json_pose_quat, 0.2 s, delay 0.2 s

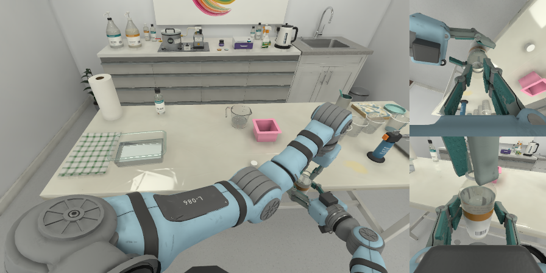R 593 92 93, 52 81 -27, 85 -53 5, 67. L 582 85 177, 25 -3 -97, 14 99 1, 22. Camera 83 58 647, 56 52 -65, 68 -73 0
{"right": {"position": [0.593, 0.092, 0.093], "rotation": [0.275, -0.690, -0.402, -0.536], "gripper": 0.067}, "left": {"position": [0.582, 0.085, 0.177], "rotation": [0.126, 0.073, 0.989, -0.005], "gripper": 0.022}}

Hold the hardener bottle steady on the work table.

{"right": {"position": [0.592, 0.091, 0.093], "rotation": [0.273, -0.689, -0.404, -0.536], "gripper": 0.039}, "left": {"position": [0.582, 0.085, 0.178], "gripper": 0.001}}
